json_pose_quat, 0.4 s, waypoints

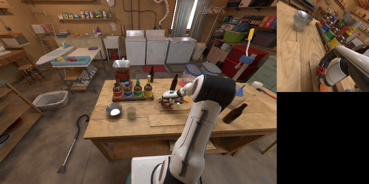R 607 -150 47, 1 0 -100, 64 77 1, 30, tips 21 39 177, 34 89 178, 9 92 177, -14 57 93, -30 56 84. Base. Camera 26 151 748, 75 -4 -66, -5 -100 0
{"arm": {"position": [0.607, -0.150, 0.047], "rotation": [0.003, 0.341, 0.940, 0.002], "gripper": 0.030, "thumb": [0.021, 0.039, 0.177], "index": [0.034, 0.089, 0.178], "middle": [0.009, 0.092, 0.177], "ring": [-0.014, 0.057, 0.093], "little": [-0.030, 0.056, 0.084]}, "base": [0.000, 0.000, 0.000]}

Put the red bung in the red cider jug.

{"arm": {"position": [0.608, -0.146, 0.058], "rotation": [0.002, 0.346, 0.938, 0.002], "gripper": 0.012, "thumb": [0.024, 0.069, 0.167], "index": [0.032, 0.077, 0.173], "middle": [0.009, 0.078, 0.172], "ring": [-0.014, 0.057, 0.086], "little": [-0.029, 0.057, 0.077]}}
